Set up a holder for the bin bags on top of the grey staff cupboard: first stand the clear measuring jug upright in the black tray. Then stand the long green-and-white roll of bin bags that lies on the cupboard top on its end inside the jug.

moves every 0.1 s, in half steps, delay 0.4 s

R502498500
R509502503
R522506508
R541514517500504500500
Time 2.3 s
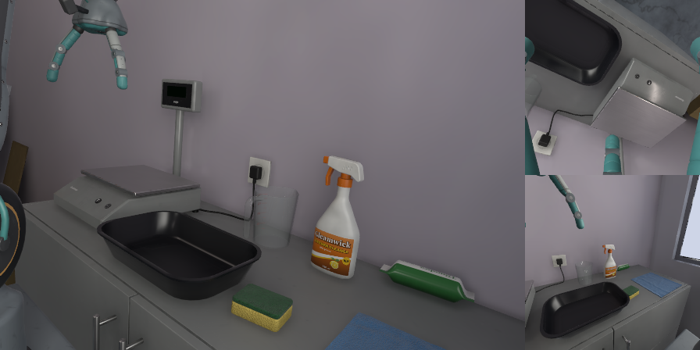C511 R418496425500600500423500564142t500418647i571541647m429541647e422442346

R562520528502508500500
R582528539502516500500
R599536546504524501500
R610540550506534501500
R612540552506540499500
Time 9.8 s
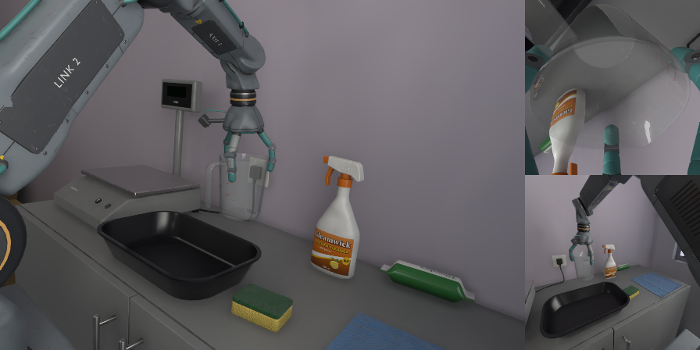C511 R490537452510599513536484592111t500434648i554530647m446530647e450459377

R425524440
R444524457
R465518472
hold
R495502493500502500500
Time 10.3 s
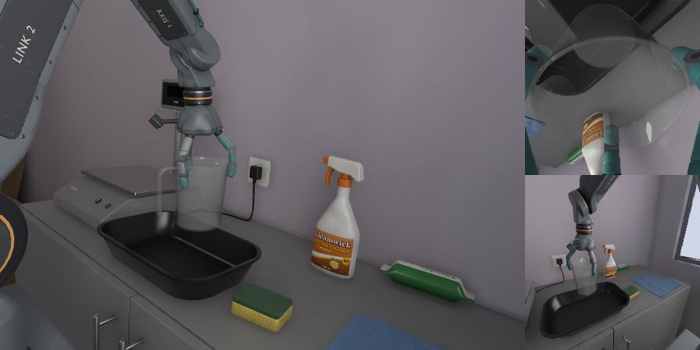C511 R468540435510599513540484591111t500434648i554530647m446530647e437447361

hold
R500498498500500500500
hold
R500500500
R502510500
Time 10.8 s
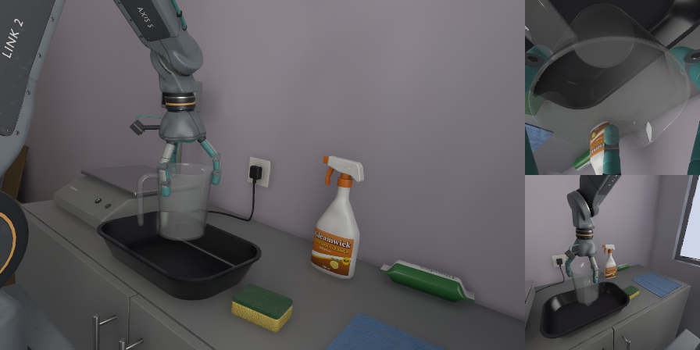C511 R462543431510599512540485590111t500434648i554530647m446530647e434445357

R504526499
R504550499500500502500i480488500m520489500
R502566500
R502570500
R502564498500500502500
R502548498
R500532498
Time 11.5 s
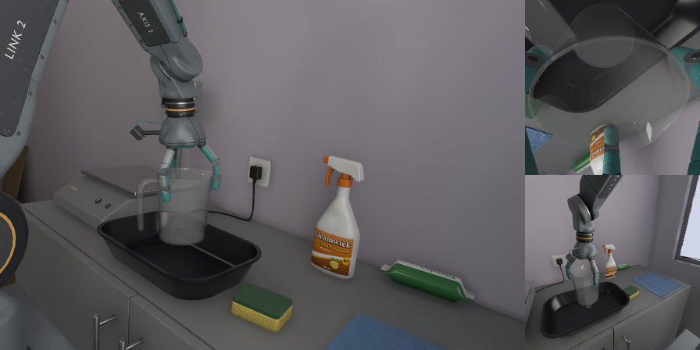C511 R462546431510599512540485590111t500434648i554530647m446530647e434446358

R500518498
hold
hold
hold
R502498500
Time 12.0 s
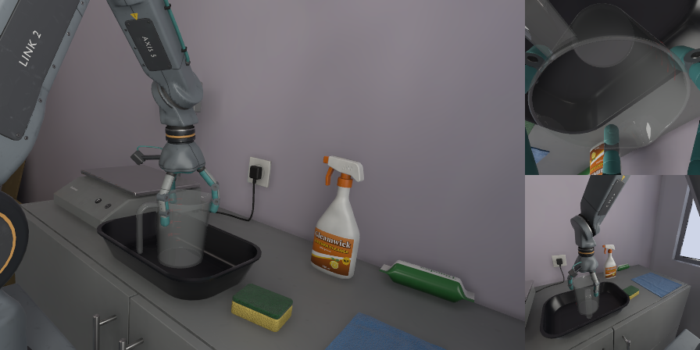C511 R462560431509599512540485590111t500434648i555529647m446530647e437449365

hold
hold
R500498498t500512501m519489500
R500498498500500500500
hold
hold
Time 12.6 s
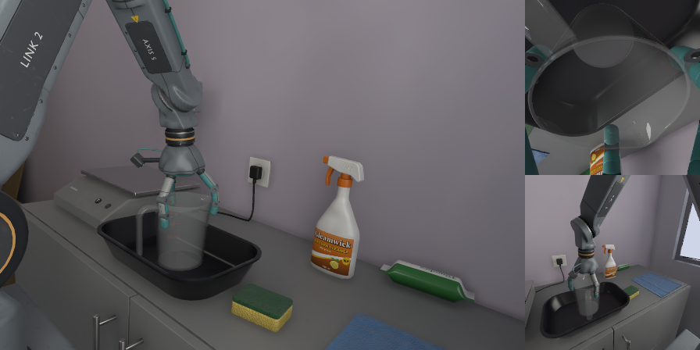C511 R462560431509599512540486590111t500434648i555529647m446530647e437449365

R502498500
Rt500511501i481489500m518489500
Rt500506501i491495501m508495501
Rt500500501i500501500m500501500
Rt500498500i502501500m498502500
Rt500496500i504502500m497502500
Rt500489499i510506500m489507500
Rt500492499i510507500
Rt500497499i506505499
Rm498502499
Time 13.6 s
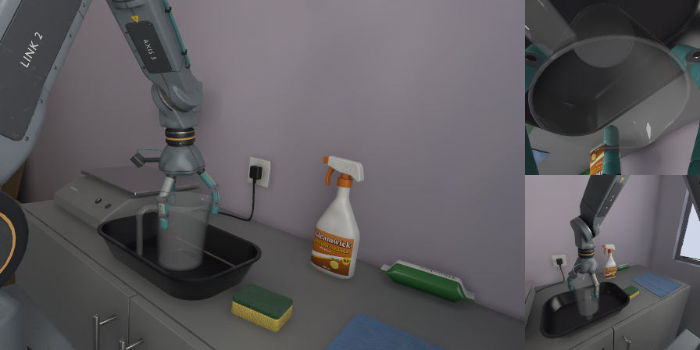C511 R462560431509599512540486590115t500431648i557531647m444531647e437449365

hold
Ri500501500
R500492498
R500478498
R503454495
R509428492
R526410483
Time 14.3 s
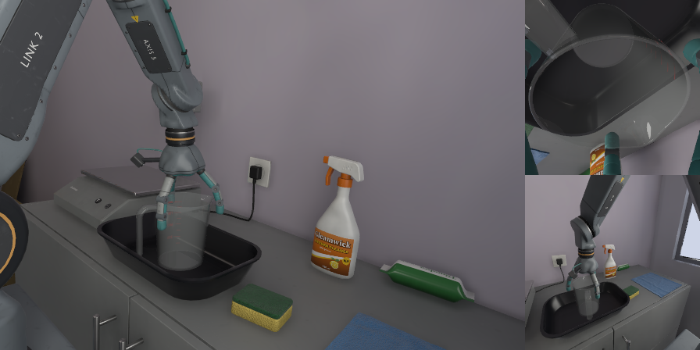C511 R462560431509599512540486590136t500424647i566538646m434537647e437449365

R550404469
R575412453502502500500
R597428439504502499500
R610444431506502497500
R615458428507504495500
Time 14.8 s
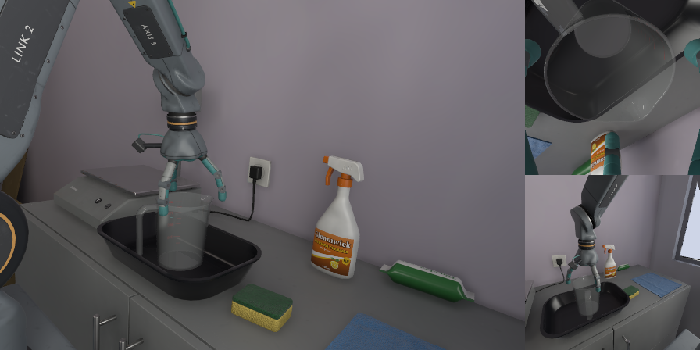C511 R463551430509599512540486590137t500424647i566538646m434538646e435446360

R619470425507504495500
R621478427509506494500
R624486428509506494500
R626492432509506494500
R629500437509506494500
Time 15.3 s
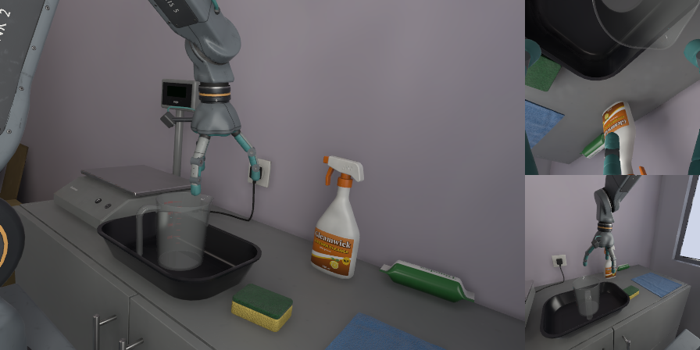C511 R480537420509599515541483590137t500424647i566538646m434538646e438443348

R632508443509506494500
R634516451509506494500
R635524459511506494500
R635534469511506492500
R634544479511506492500
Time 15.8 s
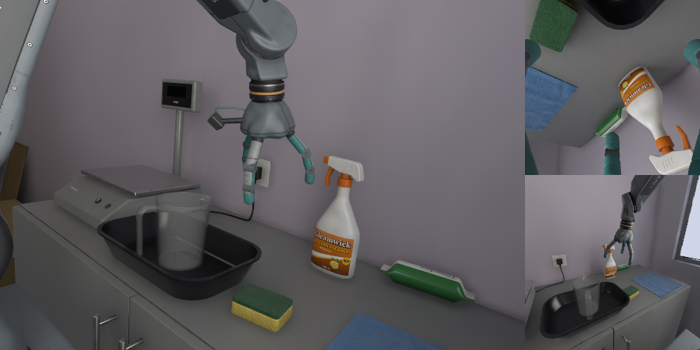C511 R508533405513597521544475586137t500424647i566538646m434538646e444443343

R631554492509506494500
R626562503511506494500
R624568513511504494500
R619570522511504494500
R616572535511506494500
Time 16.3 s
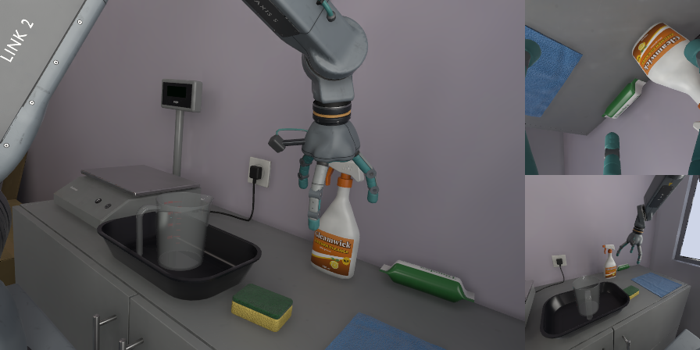C511 R533538397517595527546468583137t500424647i566538646m434538646e461449345

R613570546511506494500
R607568559509506494500
R602566572507504495500
R589560580505502495500
R573550583505502495500
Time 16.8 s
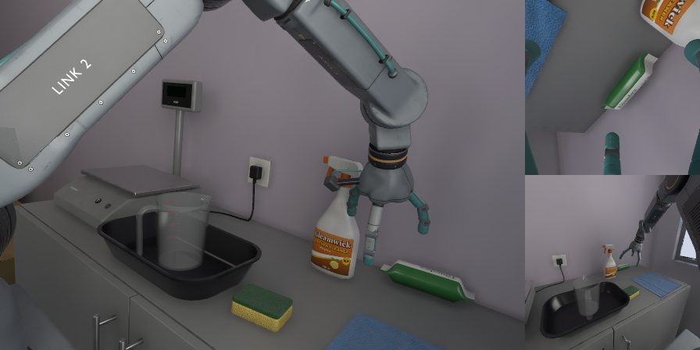C511 R559551399521592533547461579137t500424647i566538646m434538646e482463350

R555538574
R537524561
R521514541
hold
hold
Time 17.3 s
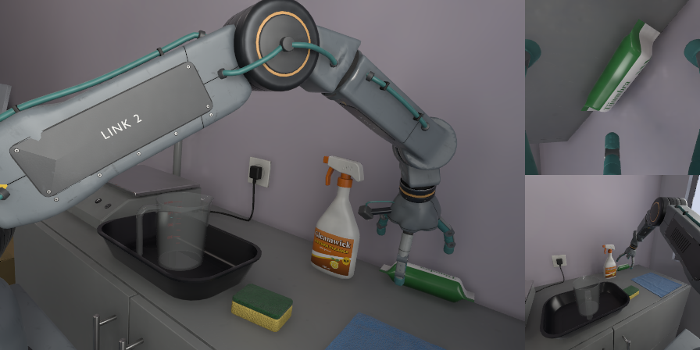C511 R582566413524589538549455575137t500424647i566538646m434538646e499485359

hold
hold
hold
hold
Rt500502500i496498501m504498501
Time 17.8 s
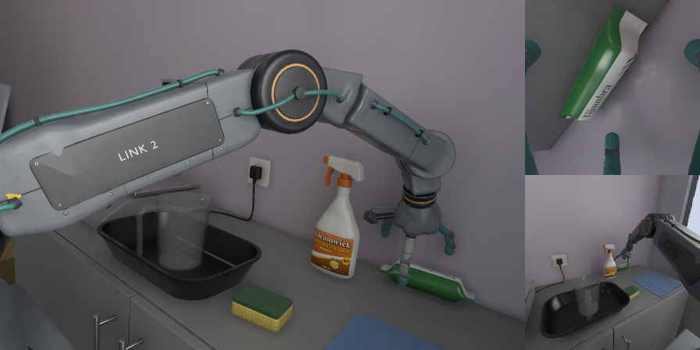C511 R587569422525589538549454574137t500424647i566538646m434538646e503495364

Rt500503501i491495503m510495503
Rt500504501i491495503
Ri491495502m510495502
Rt500502500i490495502m509495502
Ri490494501m509494501
Rt500502500i491494501m509494501
Rt500503500i491494501m509494501
Rt500503500i491495500m510495500
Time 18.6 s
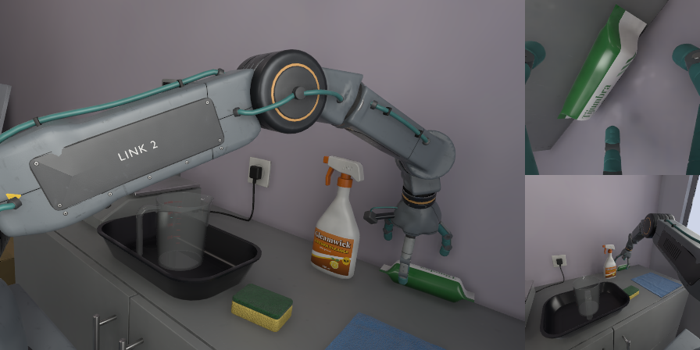C511 R587569422526589538548454574120t500428648i557533649m444533649e502495364

Rt500504500i490495500m510495500
Rt500505499i490495499m510495499
Rt500506499i491495499m509495499
Rt500506500i491495499m509495499
Rt500504500i492495499m508495499
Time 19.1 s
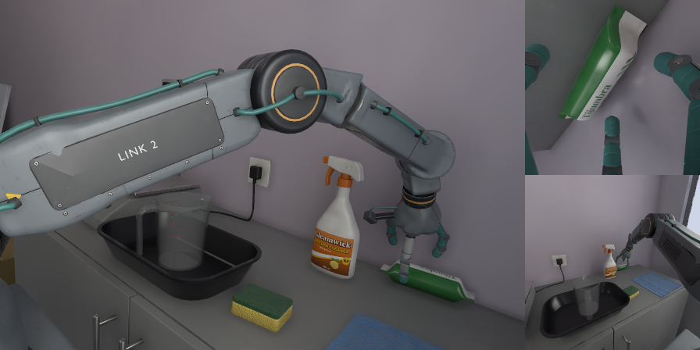C511 R587569422526589538548454574098t500431648i545525651m456525651e502495364

R501500504i492495499m508495499
R504506511i492495499m508495499
R508518521i492495499m508495499
R514528532i492495499m508496499
R515534538i492496498m508496498
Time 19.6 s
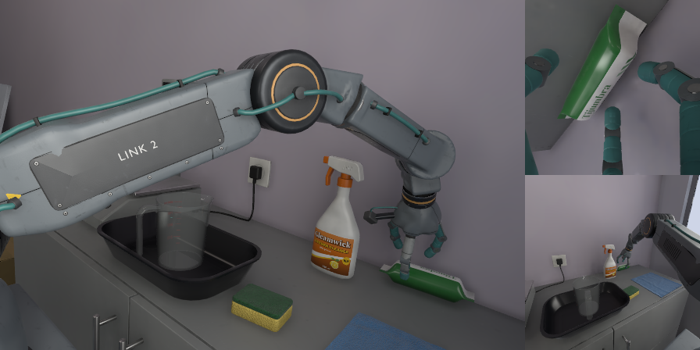C511 R587569422526589538548454574072t500439647i531518650m470517650e502495364

R515534538i493496498m506497498
R511530531
R510526523
R507524517m501499500
R504522513
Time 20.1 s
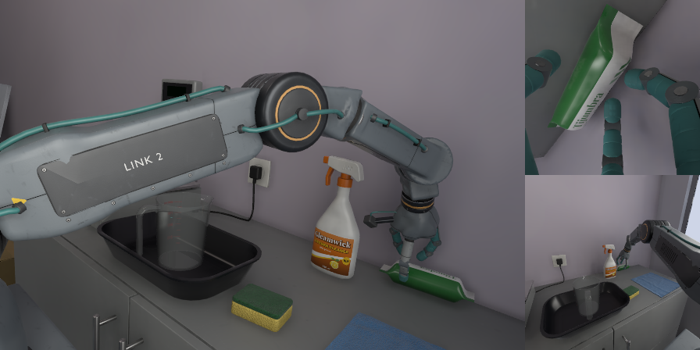C511 R589573426525589538548454574052t500441647i519511648m482511648e505502367

R502518510
hold
hold
hold
R500498500500500502500t500499500
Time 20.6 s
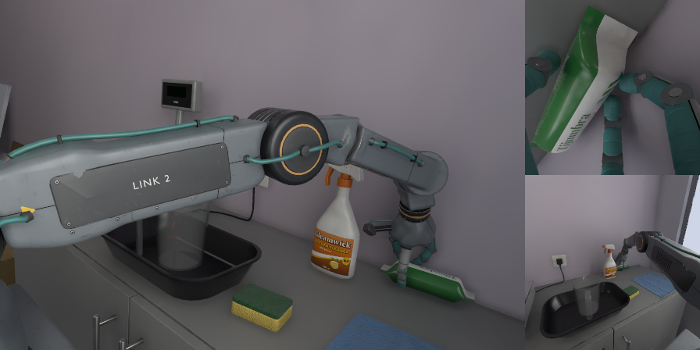C511 R591580432525589538549454574044t500441647i513508647m487508647e507513370

Rt500497500
Rt500498500
Rt500497499
R498498498t500496499
Rt500495499
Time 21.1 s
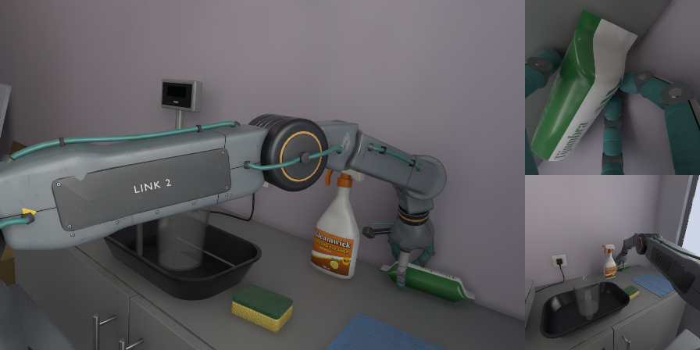C511 R592581432525589538548454574044t500441647i513508647m487508647e507515371

Rt500495500
Rt500496501
Rt500510501
Rt500518500
hold
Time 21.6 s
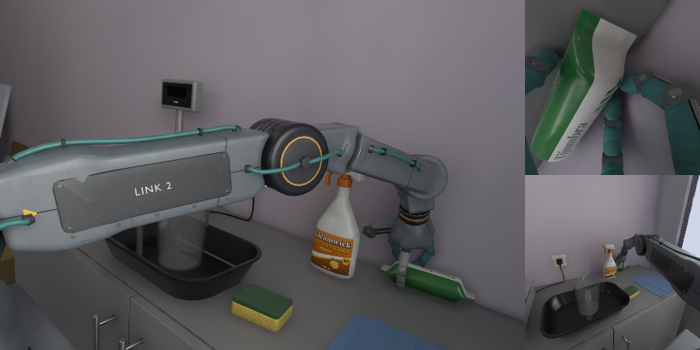C511 R592581432525589538549454574046t500438646i513508647m487508647e507516371

Rt500511500
Ri501497500
Ri501495500m500495499
Ri501492499m500493498
Ri501491498m500491498
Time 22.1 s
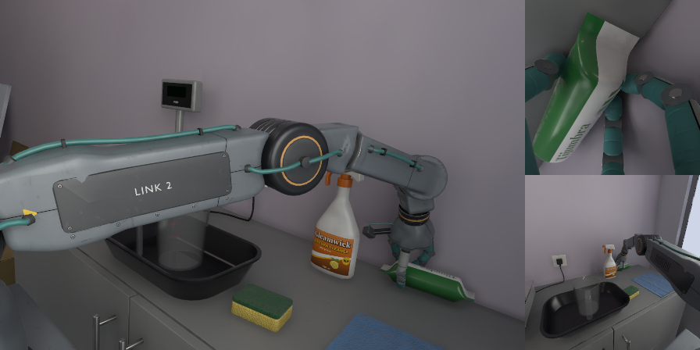C511 R591582432524589538549455574041t500447647i513509647m487509647e507516371

Ri500490497m500490497
hold
hold
hold
R494496491i500502501m500502501
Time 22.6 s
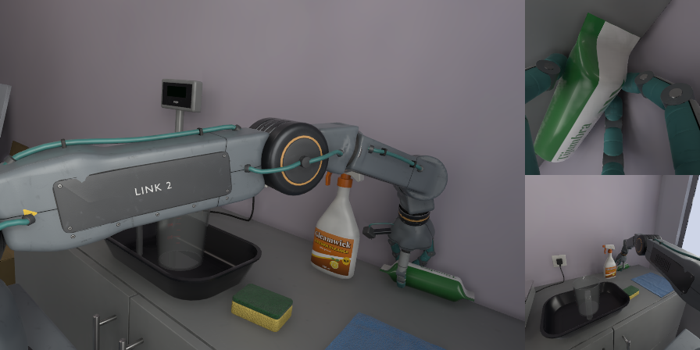C511 R592581433525589538549454574040t500448648i514508647m487509647e507516371

R490496479500500498500i500503501m500503502
R484496468497500496500i499503501m500503502
R479496463493502493500i499499500m500499501
R476498464486502488500i499495499m500494499
R474498466479502481500i499490498m500490497
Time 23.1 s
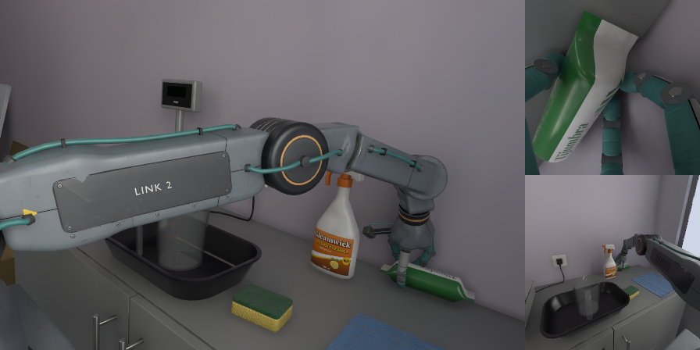C511 R591581432525589538549454574040t500446648i514507646m487507646e507515371

R472498468474502476500
R472498468471500474500
R474498468471500472500i500497499m501497499
R474500468471500471500m502496498
R475500470473500472500i501497498m502495497
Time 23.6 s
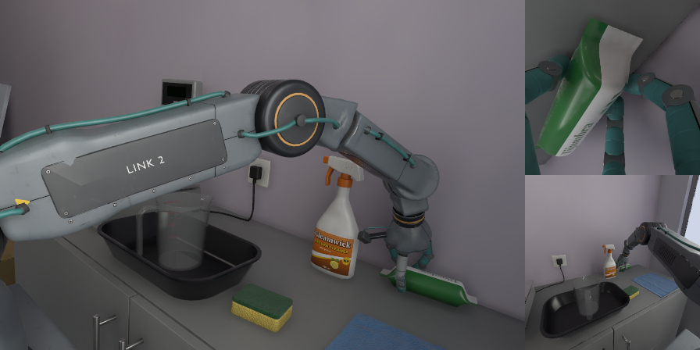C511 R588582426531589533547456577041t500449648i513511647m486511648e503501369

R475500472477498473500i501496498m502493497
R480498475483498481500i501495498m502492497
R482498477487500486500i500495499m502491498
hold
hold
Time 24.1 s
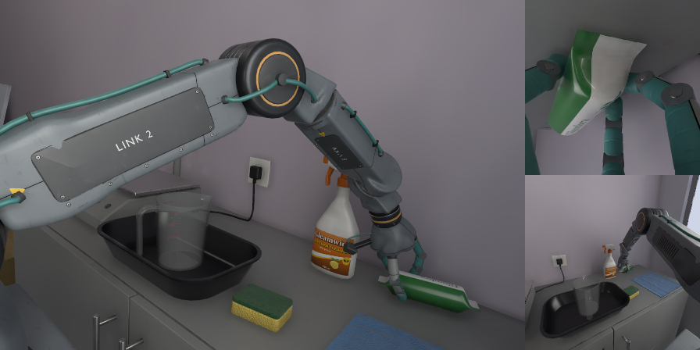C511 R584582419548586515539464585040t500448648i514509647m487509647e495490372

hold
hold
hold
Rt500517499i498501501m499500500
Ri496501501m499499500
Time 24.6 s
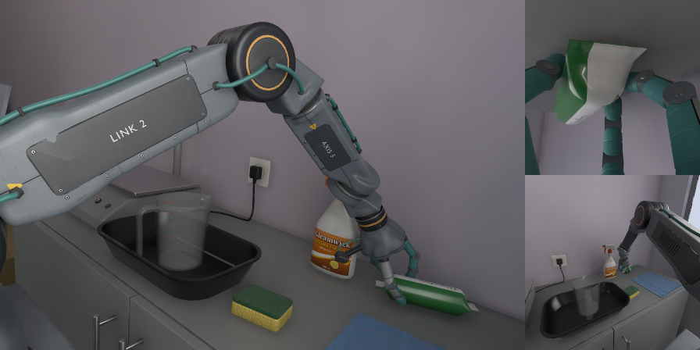C511 R581582415556582508535467588040t500448648i514507646m487508647e492486372

Rt500516500i495500501m499498500
Ri496494500m500492499
Ri498488498m502488497
Ri499488497m506486495
Ri502490497m507485494
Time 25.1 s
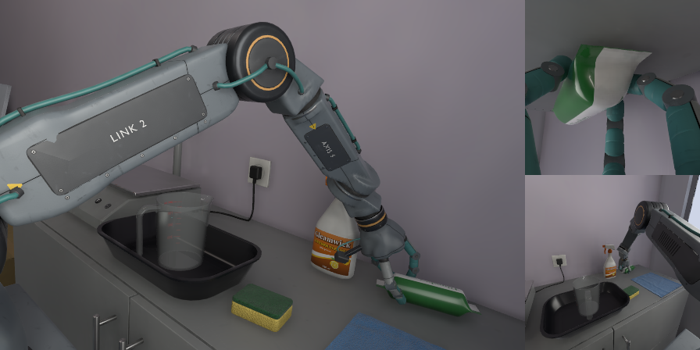C511 R581582415556582508535468588040t500452648i513512647m486512648e492486373

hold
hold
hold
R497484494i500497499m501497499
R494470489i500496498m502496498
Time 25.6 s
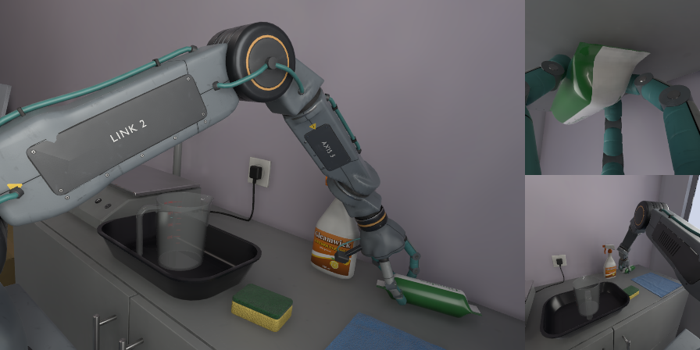C511 R581582414556582508535468588039t500451649i512510648m485510648e492486373

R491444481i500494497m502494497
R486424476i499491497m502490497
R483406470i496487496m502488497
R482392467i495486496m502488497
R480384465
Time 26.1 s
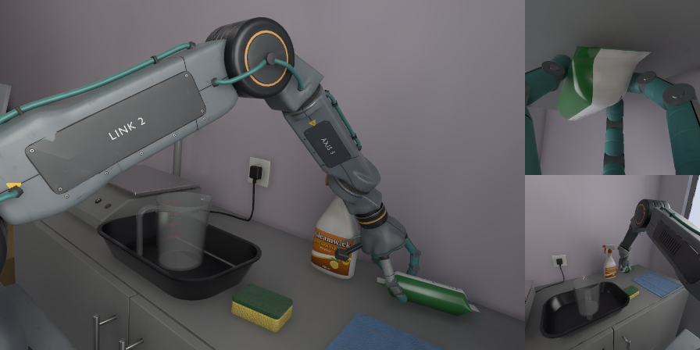C511 R581580414556582508535468588041t500451649i515511647m487511647e491485372

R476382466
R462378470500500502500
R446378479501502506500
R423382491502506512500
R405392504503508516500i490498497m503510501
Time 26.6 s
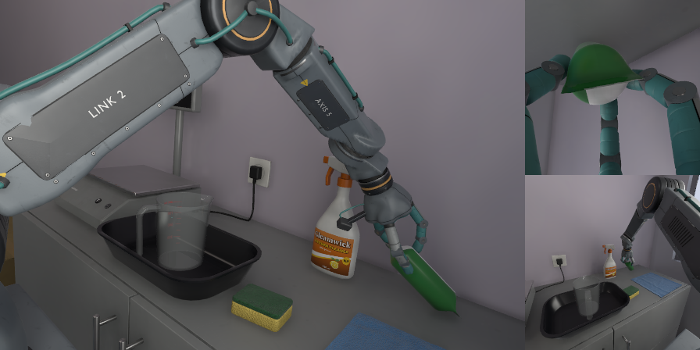C511 R578560408556582508535467588040t500451649i518509648m485504646e485473365

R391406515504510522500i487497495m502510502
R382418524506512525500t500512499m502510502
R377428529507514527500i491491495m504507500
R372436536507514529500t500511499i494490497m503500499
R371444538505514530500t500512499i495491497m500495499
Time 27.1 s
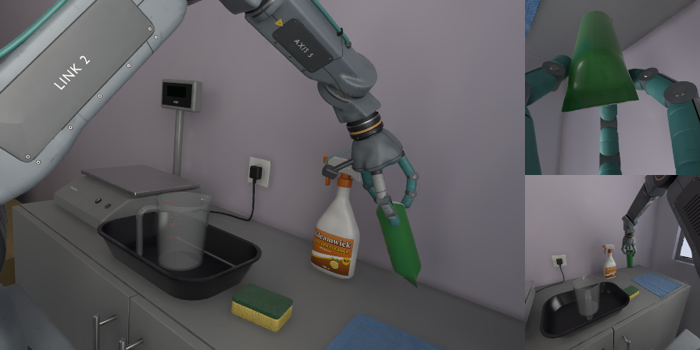C511 R564537405551585508540469586040t500453649i517512649m485507647e472459358

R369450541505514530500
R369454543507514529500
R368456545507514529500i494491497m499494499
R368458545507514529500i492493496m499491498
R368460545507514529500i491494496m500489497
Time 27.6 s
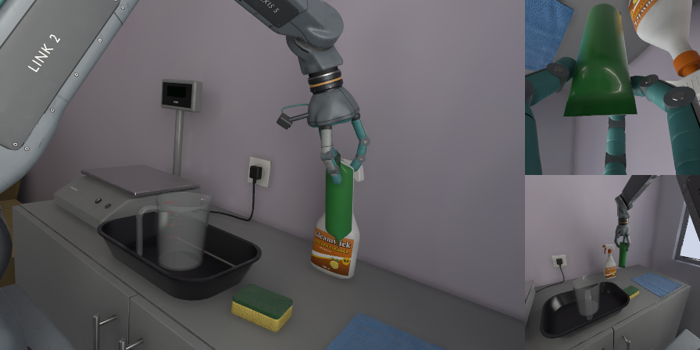C511 R538524411535593507553474581039t500456649i513515648m487512648e459451356

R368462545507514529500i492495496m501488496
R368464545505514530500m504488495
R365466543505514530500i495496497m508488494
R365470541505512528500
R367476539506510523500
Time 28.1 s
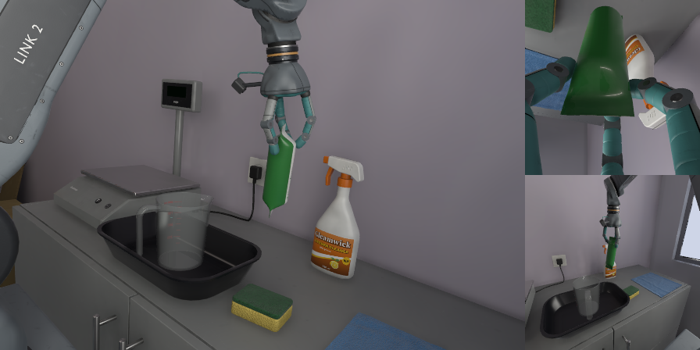C511 R511515421517598510565481574039t500455649i509516647m484509648e450448355

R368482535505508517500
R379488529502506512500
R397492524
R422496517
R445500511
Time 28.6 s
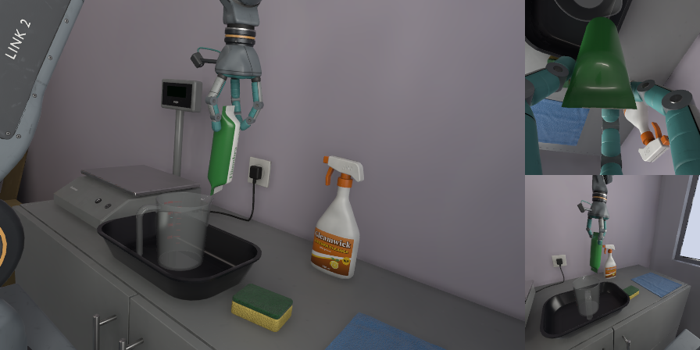C511 R486510429502599512573490568038t500455650i507516646m484507647e442446355

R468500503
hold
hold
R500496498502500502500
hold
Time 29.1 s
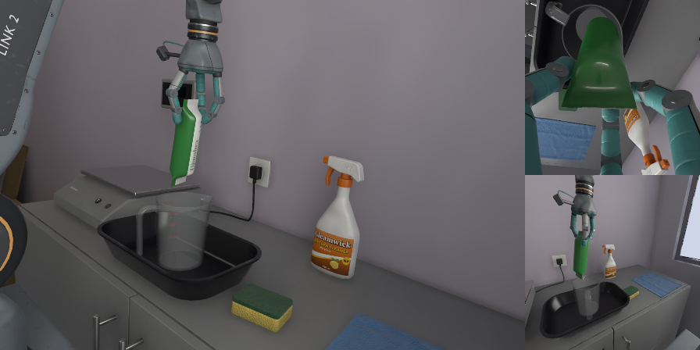C511 R465509434498599513575493566038t500455650i507516646m484507647e435444353

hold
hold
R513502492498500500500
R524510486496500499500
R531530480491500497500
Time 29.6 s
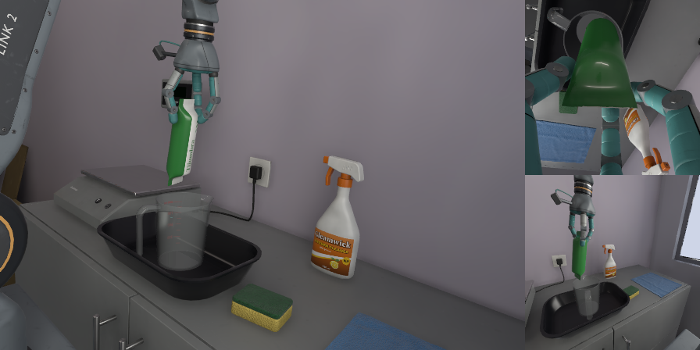C511 R463509434497599514575493566038t500455650i507516646m484507647e435444353

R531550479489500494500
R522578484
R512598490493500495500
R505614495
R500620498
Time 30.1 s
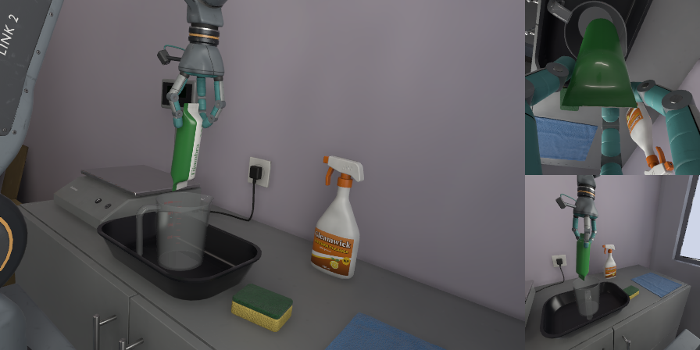C511 R467512432498599511575494566038t500455650i507516646m484507647e436444353

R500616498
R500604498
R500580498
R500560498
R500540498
